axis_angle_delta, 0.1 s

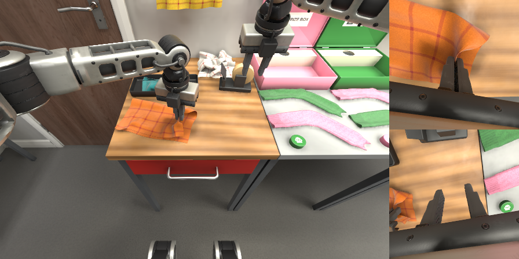R 554 -168 962, 14 0 -99, 0 -100 0, 36. L 490 48 841, 0 0 -100, -25 -97 0, 3. Base. Head 0 52. Camera 115 0 1249, 62 0 -79, 0 -100 0

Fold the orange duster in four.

right position: 0.0 0.0 0.0
left position: -0.1 -0.3 -0.5; gripper: 0.5
base: 0.0 0.0 0.0
